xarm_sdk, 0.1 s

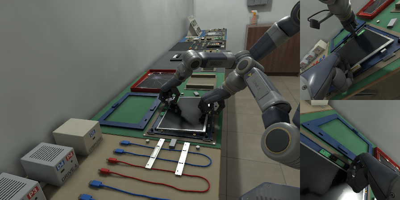R 607 -74 7, -4 1 -100, 100 -1 -4, 0, tips 17 38 106, 18 60 109, 7 45 63, -10 42 56, -22 42 51. L 414 21 17, 7 1 -100, -100 1 -7, 0, tips 17 -38 107, 19 -59 108, 7 -45 63, -10 -43 56, -22 -42 51. Base. Camera 374 761 444, 34 -84 -42, -94 -33 -10
right.set_servo_cartesian([606.6, -74.1, 6.9, -177.6, -0.8, 89.5])
right.set_gripper_position(0)
right.move_thumb(17.4, 37.6, 106.4)
right.move_index(18.5, 59.6, 108.7)
right.move_middle(6.7, 44.6, 62.8)
right.move_ring(-10.0, 42.2, 56.0)
right.move_little(-22.0, 42.2, 50.7)
left.set_servo_cartesian([414.2, 21.4, 17.1, -176.1, 0.9, -90.5])
left.set_gripper_position(0)
left.move_thumb(17.3, -38.3, 106.7)
left.move_index(18.5, -58.6, 108.2)
left.move_middle(6.7, -44.6, 63.0)
left.move_ring(-10.0, -43.1, 56.1)
left.move_little(-21.9, -41.6, 50.6)
base.move(0.0, 0.0, 0.0)

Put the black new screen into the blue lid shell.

right.set_servo_cartesian([607.3, -75.4, 5.4, -177.7, -0.8, 89.5])
right.move_thumb(22.4, 66.6, 80.1)
right.move_index(26.4, 26.5, 79.1)
right.move_middle(6.7, 44.7, 62.7)
right.move_ring(-10.5, 41.6, 56.7)
right.move_little(-21.7, 42.2, 50.5)
left.set_servo_cartesian([414.8, 19.8, 15.9, -176.1, 0.9, -90.6])
left.move_thumb(22.7, -66.8, 79.9)
left.move_index(26.7, -27.0, 79.7)
left.move_ring(-10.2, -43.0, 55.9)
left.move_little(-21.5, -41.6, 50.6)
base.move(-0.1, -0.2, 0.0)
